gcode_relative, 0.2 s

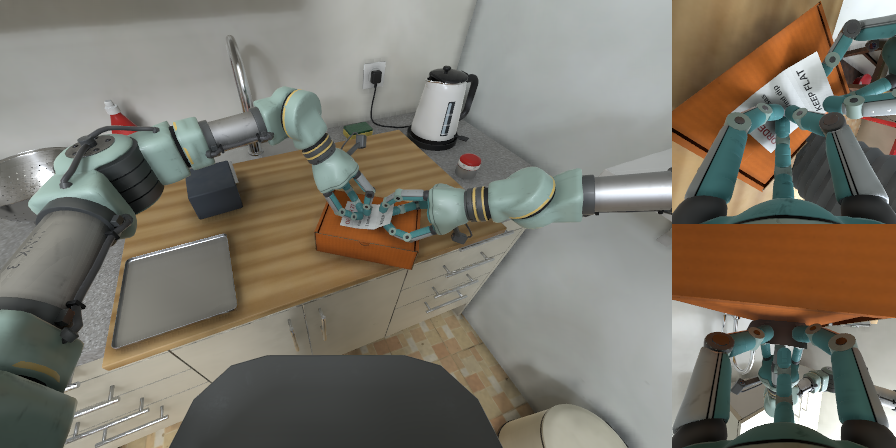R 501 -112 124, 34 80 -50, -78 54 33, 25, tips 0 -22 146, 17 10 146, -16 10 146. L 525 -56 111, -15 -53 -84, -24 -80 55, 3, tips 0 10 146, 9 -4 147, -6 -5 146. Base. Head 0 47. Camera 104 -1 523, 68 0 -73, 0 -100 0

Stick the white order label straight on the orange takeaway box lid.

T1 G91 G1 X0.3 Y0.0 Z-0.2 A0.0 B0.0 C0.0 S0.0
T1 M100 (thumb) 0.0 9.7 -4.3
T1 M100 (index) -9.1 -5.0 -5.4
T1 M100 (middle) 8.4 -4.8 -5.3
T2 G91 G1 X0.3 Y-0.3 Z-0.2 A0.0 B0.0 C0.0 S13.1
T2 M100 (index) -0.7 -1.1 0.1
T2 M100 (middle) -1.4 0.0 0.1
